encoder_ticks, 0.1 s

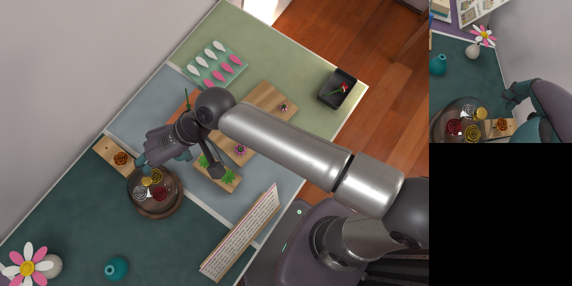R joints 5 7 7 94 34 58 -64, 509 113 315, 1 2 -100, 61 79 2, 81, tips 15 -1 124, 24 94 125, 6 95 126, -10 40 66, -21 39 60. Torso joints 675. Base. Camera 314 212 1076, 17 -25 -95, -82 -58 1
2100,2132,2122,3114,2432,2703,1323,81,15,-1,124,24,94,125,6,95,126,-10,40,66,-21,39,60,675,0,0,2048

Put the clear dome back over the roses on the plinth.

done
